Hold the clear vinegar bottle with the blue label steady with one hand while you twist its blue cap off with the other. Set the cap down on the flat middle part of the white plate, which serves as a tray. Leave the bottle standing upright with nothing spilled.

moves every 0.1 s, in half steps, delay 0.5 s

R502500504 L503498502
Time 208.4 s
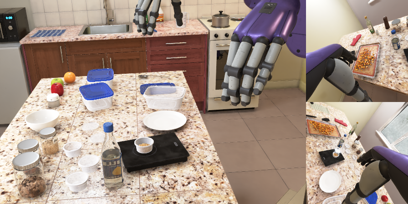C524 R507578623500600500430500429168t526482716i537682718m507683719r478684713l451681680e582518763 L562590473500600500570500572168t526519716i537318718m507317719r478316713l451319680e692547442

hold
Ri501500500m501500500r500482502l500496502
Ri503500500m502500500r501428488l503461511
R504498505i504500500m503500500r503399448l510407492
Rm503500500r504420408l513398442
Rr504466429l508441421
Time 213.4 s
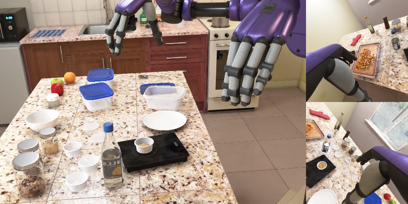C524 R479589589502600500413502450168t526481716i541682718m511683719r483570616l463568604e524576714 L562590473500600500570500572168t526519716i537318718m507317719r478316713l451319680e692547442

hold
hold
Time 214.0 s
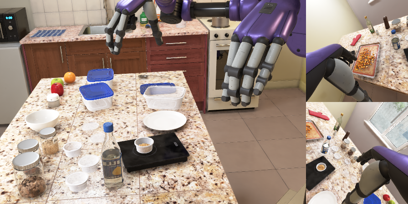C524 R479588587500600500413500450168t526481716i541682718m511683719r483570616l463568604e523576711 L562590473500600500570500572168t526519716i537318718m507317719r478316713l451319680e692547442

hold
hold
R500498493500502500500t500506502i500490501m500493500 L495504501501500503500t500494501i500506501m500507500r500507500l500505503
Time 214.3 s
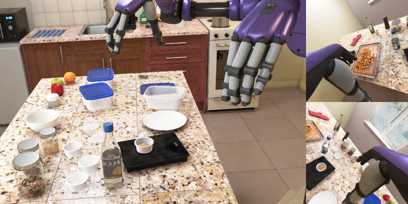C524 R479588587500600500413500450168t526481716i541682718m511683719r483570616l463568604e523575712 L562590473500600500570500572168t526519716i537318718m507317719r478316713l451319680e692547442

R498498480500504500500t500512502i500485501m500488500 L486510503503498507500t500489501i500512501m500512500r500512500l500509505
R493500461500508500500t500511501i501487500m500488500 L472520504509496512500t500487501i500513500m500512500r500512500l500508504
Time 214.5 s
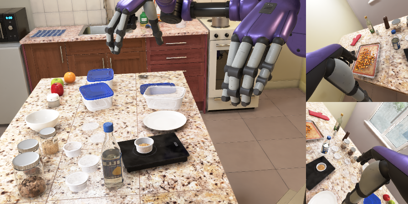C524 R480588587500600500413500450168t526481716i541682718m511683719r483570616l463568604e523575712 L562590473500600500570500572168t526519716i537318718m507317719r478316713l451319680e692547442

R490502443502512501500t500511500i501489500m500488500 L457530505511494516500t500487500i500511500m500512500r500512500l501508504
R487500429502516501500t500509499i500488500m500488500 L444540503514492520500t500488500i500512500m500512500r500512500l501507503
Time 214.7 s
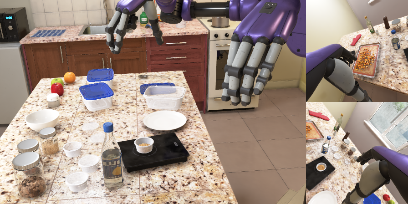C524 R480588587500600500413500450168t526481716i541682718m511683719r483570616l463568604e523575712 L562590473500600500570500572168t526519716i537318718m507317719r478316713l451319680e692547442

R486500419502516501500t500511500i500488500m500488500 L438546507515492525500t500488500i500512500m500512500r500512500l500506503
R484502415501516503500t500511500i500488500m500488500e475502372 L436548506516492528500t499487500i500511500m500512500r500512500l500507503
